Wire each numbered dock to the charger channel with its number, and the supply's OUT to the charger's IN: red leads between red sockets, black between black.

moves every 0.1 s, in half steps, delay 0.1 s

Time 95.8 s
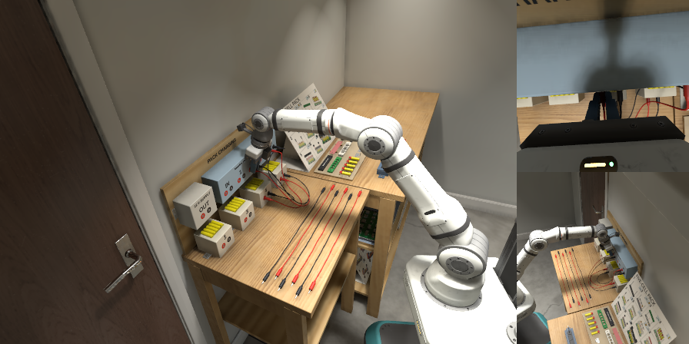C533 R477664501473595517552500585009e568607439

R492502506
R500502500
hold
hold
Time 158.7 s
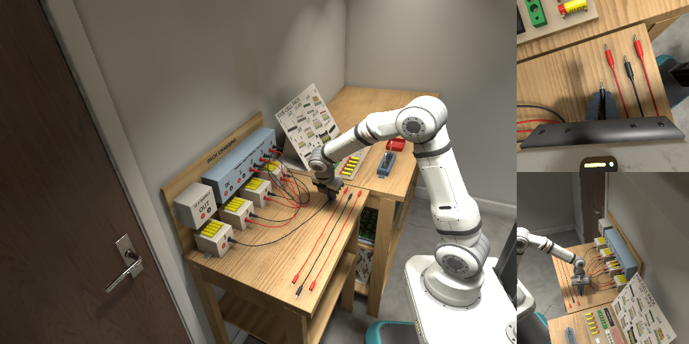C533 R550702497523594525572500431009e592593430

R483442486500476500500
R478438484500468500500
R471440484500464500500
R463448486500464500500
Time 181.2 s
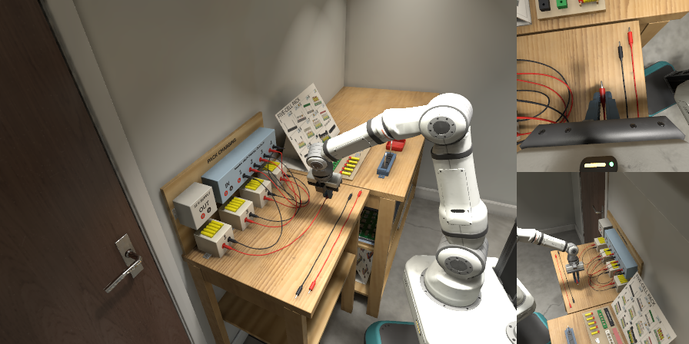C533 R541686482516594530587500451009e599588418

R445468495500460500500
R441472495500460500500
R441472495500460500500
R439474495500460500500
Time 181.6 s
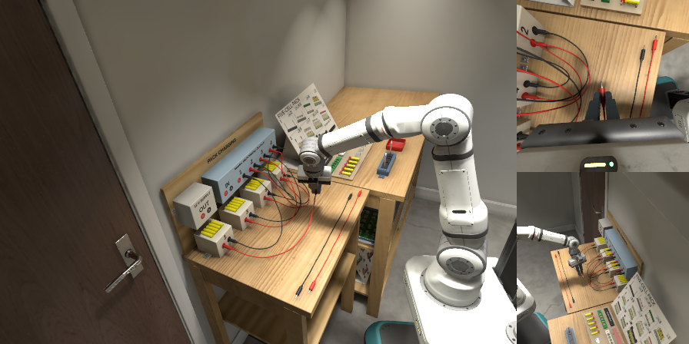C533 R529680481508594534598500478009e598588417

R438474497500462500500
R439474495500462500500
R439474495499460502500
R439474495499460502500
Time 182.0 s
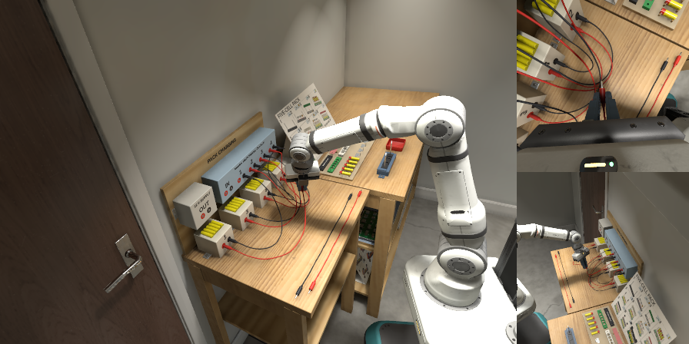C533 R516674480498594534600500506009e594589417

R441472495500460500500
R439474493500460500500
R439474493500460500500
R441474493500460500500
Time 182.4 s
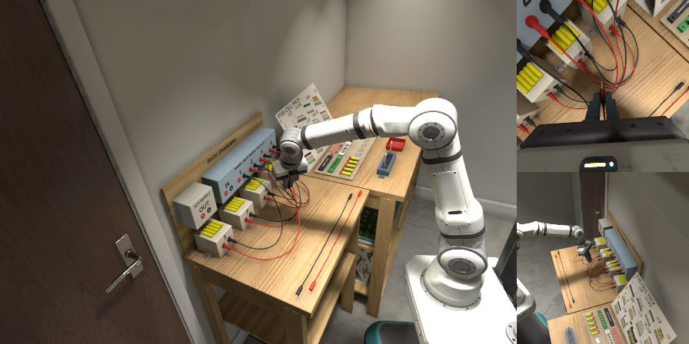C533 R505669479489594532595500532009e591590418

R441474493500462500500
R439474493499462502500
R439472493499460502500
R441476495500460500500
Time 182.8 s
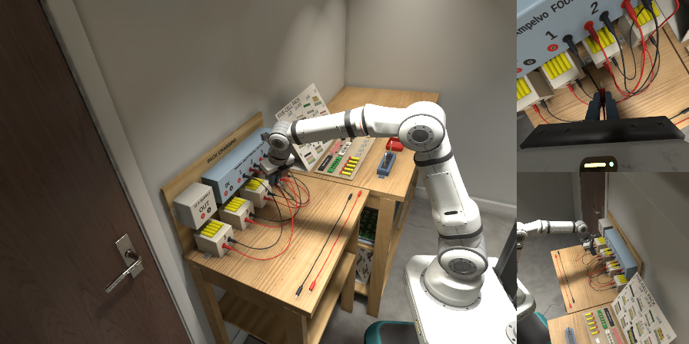C533 R492664478481594528582500557009e586592420

R440482497500460500500
R439494505500462500500
R441504514500466500500
R450514519499474502500
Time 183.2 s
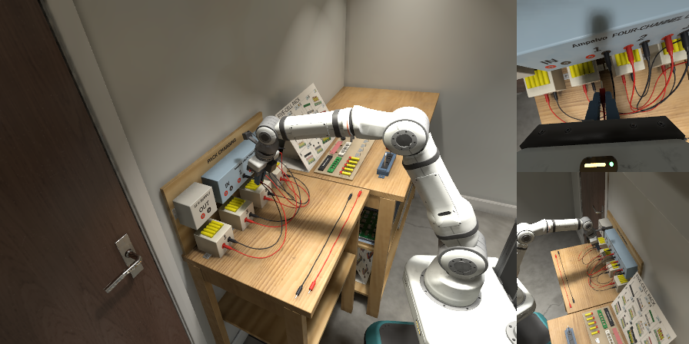C533 R478661479474594521561500579009e576598425

R458518520499480502500
R472512514501488503500
R484508510
R494502504500498500500
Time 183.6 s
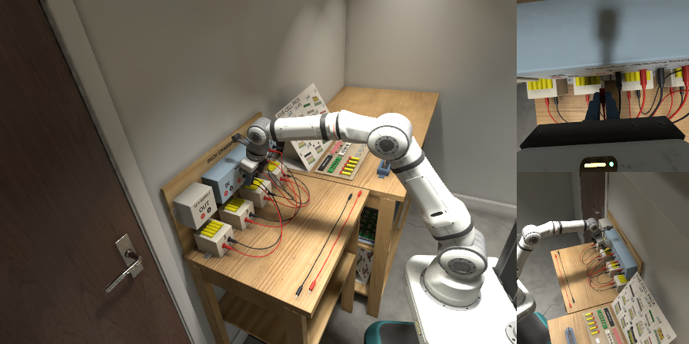C533 R472664482471594518553500585009e571602428

hold
hold
hold
R500500500
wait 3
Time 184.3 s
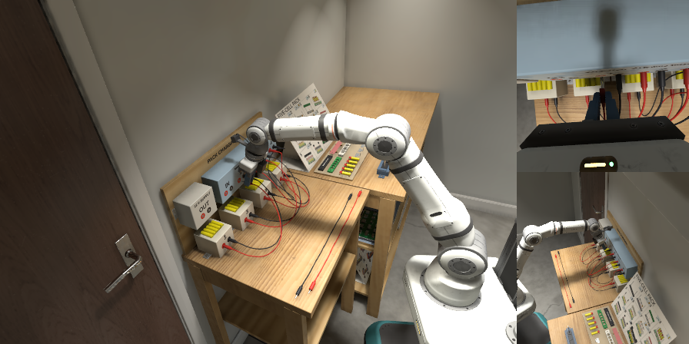C533 R471664482471594518552500585009e571602429

R495500503
R489500507
R485500508
R485500508
R484498510
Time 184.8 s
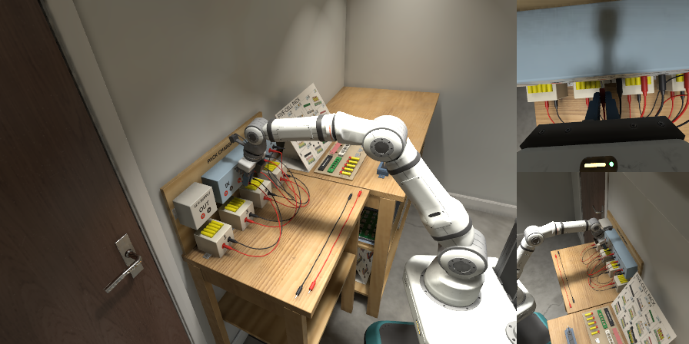C533 R469664483471594517552500585009e568604430

R481502513
R482502511
R484502510
R484502510
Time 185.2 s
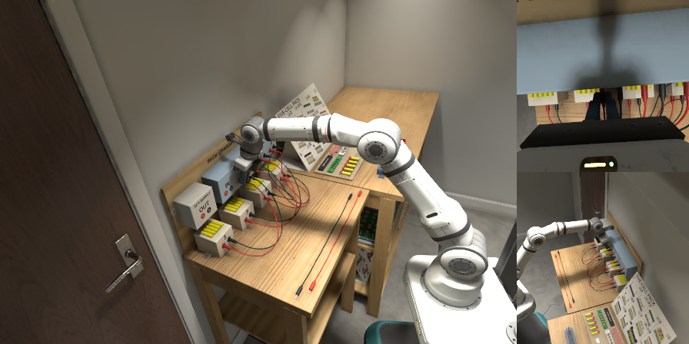C533 R467664485472594517552500585009e565607432

R487502508
R485502508
R487502508
R495502503
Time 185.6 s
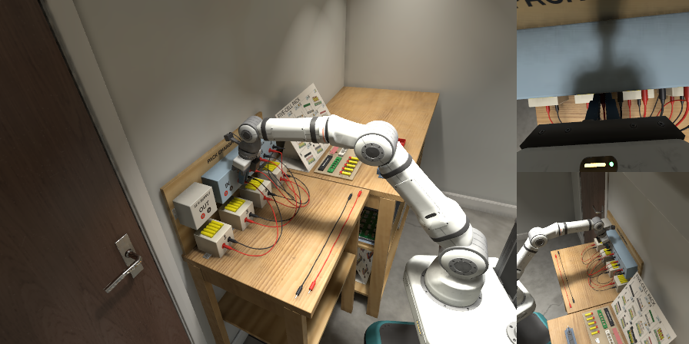C533 R466664485473595517552500585009e564608432

R503502499
R505502497
hold
hold
